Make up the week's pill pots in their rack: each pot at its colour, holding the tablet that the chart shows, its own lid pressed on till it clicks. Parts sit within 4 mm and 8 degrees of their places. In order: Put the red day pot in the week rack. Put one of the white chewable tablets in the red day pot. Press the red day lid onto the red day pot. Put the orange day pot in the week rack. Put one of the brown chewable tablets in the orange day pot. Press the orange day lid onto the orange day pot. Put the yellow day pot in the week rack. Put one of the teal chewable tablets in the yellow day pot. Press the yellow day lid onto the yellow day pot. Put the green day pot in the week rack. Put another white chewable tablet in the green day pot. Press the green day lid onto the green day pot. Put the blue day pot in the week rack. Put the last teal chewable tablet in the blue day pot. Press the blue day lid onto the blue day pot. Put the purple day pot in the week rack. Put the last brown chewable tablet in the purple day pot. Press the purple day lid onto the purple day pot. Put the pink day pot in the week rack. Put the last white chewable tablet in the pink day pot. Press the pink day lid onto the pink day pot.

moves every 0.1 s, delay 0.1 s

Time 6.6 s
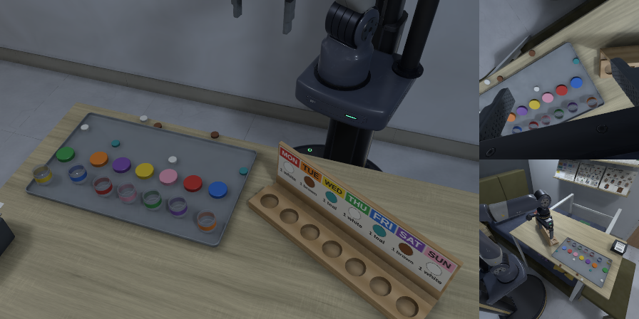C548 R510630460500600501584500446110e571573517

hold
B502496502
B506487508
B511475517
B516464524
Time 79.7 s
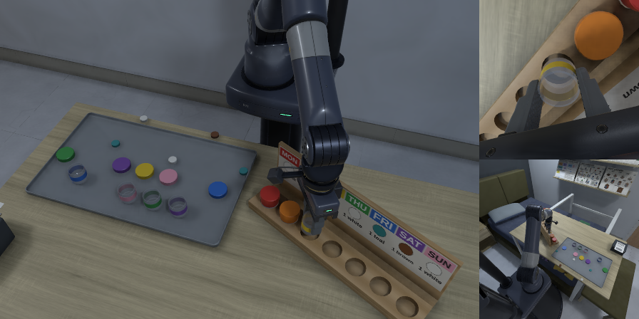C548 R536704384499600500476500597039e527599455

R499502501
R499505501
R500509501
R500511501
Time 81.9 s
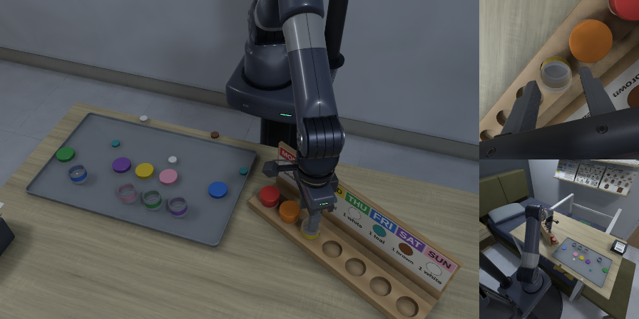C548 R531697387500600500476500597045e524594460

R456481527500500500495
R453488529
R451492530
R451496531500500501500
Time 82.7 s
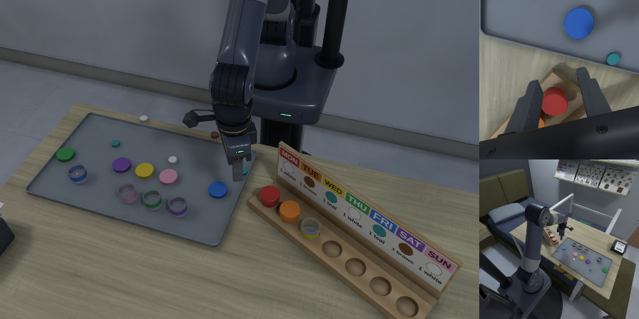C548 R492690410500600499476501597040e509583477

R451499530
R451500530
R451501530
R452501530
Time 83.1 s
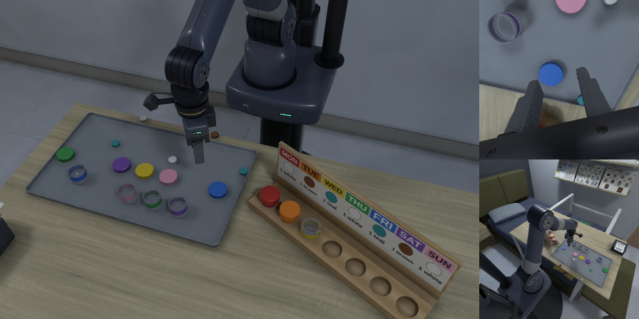C548 R471690423501600499476501597040e502581484

R451501529
R452502529
R451504530
R453505529
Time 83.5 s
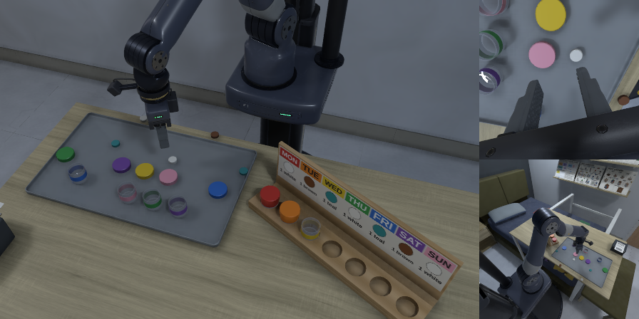C548 R450691436501600499476501597040e494581488

R452506528
R452509529
R453512528
R456517527
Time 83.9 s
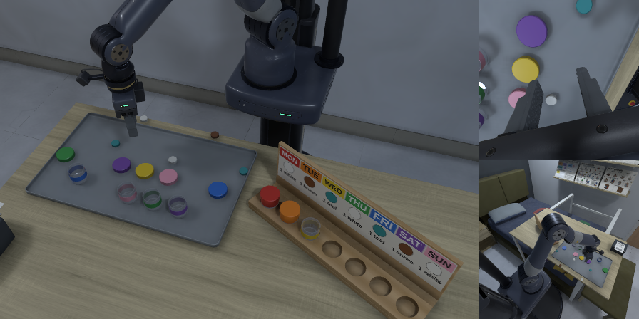C548 R427695450501600499476501597040e481586491

R462521523
R475522515
R487520508
R496512503
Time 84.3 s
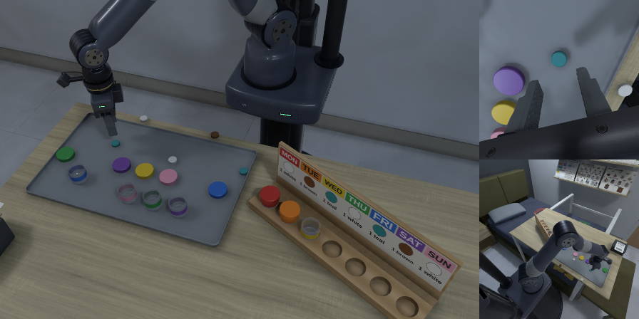C548 R415704457501600499476501597040e472590491

R499504501500500501500
hold
R501499500
hold
hold
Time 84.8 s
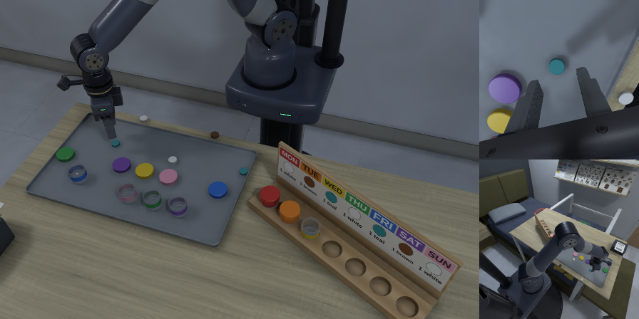C548 R415706457500600499476501597040e470592490

R501500500
R502500499
hold
R501499500
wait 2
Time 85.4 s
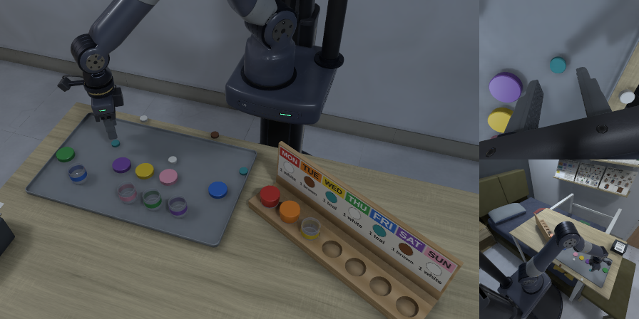C548 R415706457500600500476501597040e470592490

R500509500
R500518500
R500522499
R500520499
R500516500
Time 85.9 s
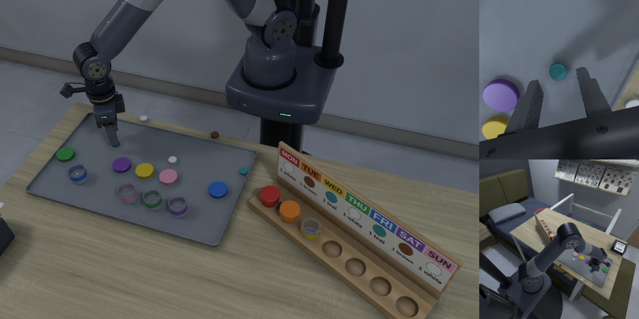C548 R415713456500600500476501597040e466596487

R500510501500500501478
R500504501
R500501500500500500500
hold
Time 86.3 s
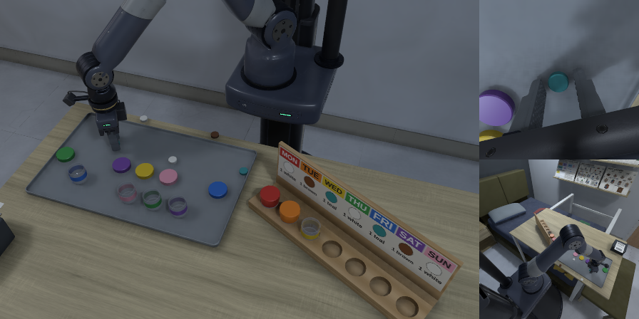C548 R415717456500600500476500597024e465597486

hold
hold
R501500501500500500497
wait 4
R501490500
R501480500
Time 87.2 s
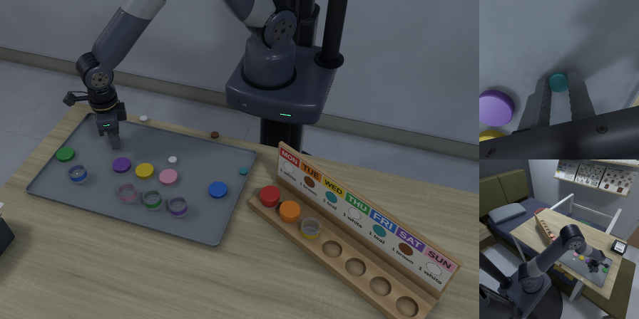C548 R415717456500600500476500597021e465597486

R500476500
R500479501
R500486501
hold
